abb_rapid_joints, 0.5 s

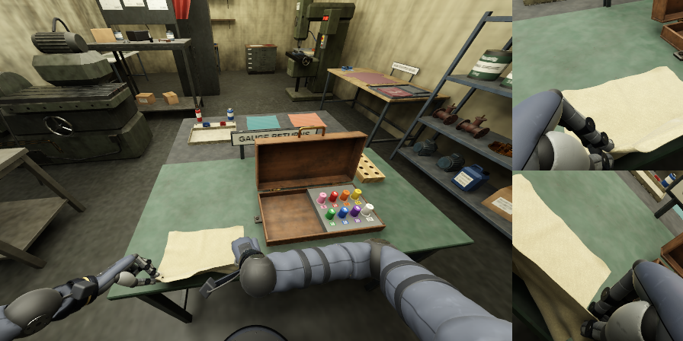R joints 46 17 -89 126 11 -97 76, 340 46 106, 0 0 -100, 94 34 0, 0, tips 17 38 126, 22 51 126, 4 50 126, -13 47 122, -27 49 110. L joints 86 109 -134 131 59 -9 46, 297 306 112, 0 -56 -83, -100 -7 5, 0, tips 15 -36 126, 24 -49 125, 7 -50 125, -10 -43 56, -22 -42 51. Torso joints 824. Base. Head 0 42. Camera 132 0 682, 74 0 -67, 0 -100 0
T_ROB_R: MoveAbsJ [45.8,17.2,-88.6,125.8,10.9,-96.8,76.2], vmax, fine, tool0;
T_ROB_R: g_MoveTo 0.0;
T_ROB_R: Set_thumb [17.3,38.4,125.8];
T_ROB_R: Set_index [21.8,50.6,125.7];
T_ROB_R: Set_middle [3.9,50.0,125.6];
T_ROB_R: Set_ring [-12.6,47.4,121.9];
T_ROB_R: Set_little [-27.1,48.8,109.5];
T_ROB_L: MoveAbsJ [85.7,108.7,-133.7,131.1,59.5,-8.9,45.6], vmax, fine, tool0;
T_ROB_L: g_MoveTo 0.0;
T_ROB_L: Set_thumb [15.0,-36.5,125.7];
T_ROB_L: Set_index [23.7,-49.3,125.3];
T_ROB_L: Set_middle [6.8,-50.1,125.1];
T_ROB_L: Set_ring [-9.9,-43.3,56.0];
T_ROB_L: Set_little [-21.9,-41.9,51.0];
Set_torso [823.9];
Set_base [0.0,0.0,0.0];
Set_head [0.1,42.0];

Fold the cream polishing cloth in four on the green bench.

T_ROB_R: MoveAbsJ [45.7,17.4,-88.6,125.9,11.1,-96.8,76.0], vmax, fine, tool0;
T_ROB_R: Set_thumb [15.7,55.0,120.3];
T_ROB_R: Set_index [19.8,41.8,122.0];
T_ROB_R: Set_middle [4.4,45.6,123.4];
T_ROB_R: Set_ring [-12.6,47.3,121.9];
T_ROB_L: MoveAbsJ [85.8,108.5,-133.9,131.0,59.4,-8.9,45.6], vmax, fine, tool0;
T_ROB_L: Set_thumb [16.3,-53.4,119.4];
T_ROB_L: Set_index [21.2,-41.4,122.8];
T_ROB_L: Set_middle [6.0,-45.0,122.4];
T_ROB_L: Set_ring [-10.2,-42.8,55.6];
T_ROB_L: Set_little [-21.3,-41.1,51.2];
Set_head [0.3,42.0];
